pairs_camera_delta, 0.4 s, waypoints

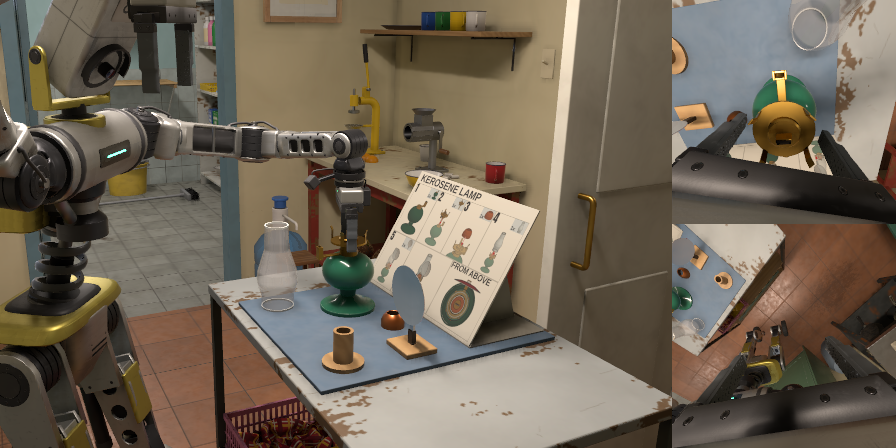R -222 -191 929, -1 96 27, -15 27 -95, 110. L 28 33 1529, 0 96 27, -10 -27 96, 100. Base. Camera 618, 1 -96 -27

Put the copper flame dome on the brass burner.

R: position x=+0 y=+0 z=+0 | L: position x=+6 y=-46 z=-17 rotation rx=+0.2 ry=+0.0 rz=+0.4
